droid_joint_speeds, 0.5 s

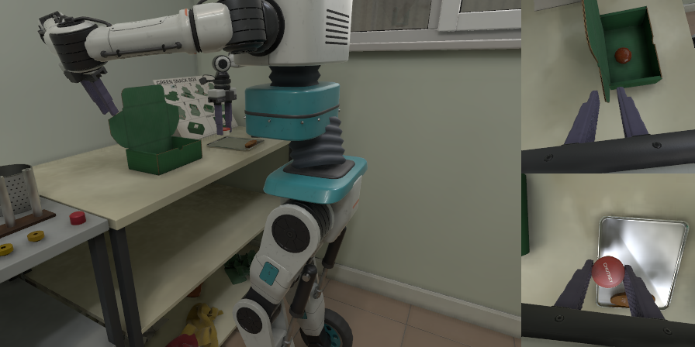R joints 82 52 -95 98 84 -80 47, 469 -270 853, 0 0 -100, 0 -100 0, 49. L joints 81 34 -69 65 100 -86 -61, 591 155 988, 3 -47 -88, -100 0 -4, 30. Torso joints 373. Base. Camera -336 837 1143, 47 -82 -33, -87 -50 -1

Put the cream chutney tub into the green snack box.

[0.12, -0.65, 0.04, -0.37, 0.10, -0.13, 0.26, 0.62, 0.00, 0.00, 0.00, 0.01, 0.00, 0.00, 0.01, 0.77, -0.002, 0.000, 0.000, 0.000]
